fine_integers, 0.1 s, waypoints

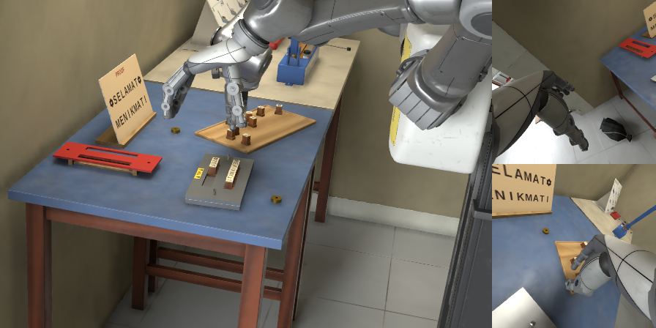R 526 -227 83, 0 1 -100, 38 -93 -1, 12, tips 15 31 134, 16 71 136, 7 47 80, -11 43 71. L 446 401 332, 0 0 -100, -100 0 0, 104, tips 9 10 133, 25 -112 135, 6 -113 135, -11 -113 131. Base. Camera 152 1683 815, 15 -90 -40, -97 -21 9
52623,-22700,8277,-30764,-6005,-83,1175,1532,3077,13393,1615,7061,13585,709,4683,7983,-1063,4322,7101,44558,40050,33238,22203,-22183,-11,10370,876,997,13307,2488,-11245,13485,649,-11258,13531,-1133,-11323,13129,0,0,0

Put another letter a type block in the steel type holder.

52589,-28633,8153,-31382,260,75,1266,1491,3087,13388,1599,7024,13576,622,4703,7919,-1066,4361,7097,44542,39965,33279,22216,-22192,-19,10370,876,997,13307,2488,-11245,13485,649,-11258,13531,-1133,-11323,13129,-1,-1,-2
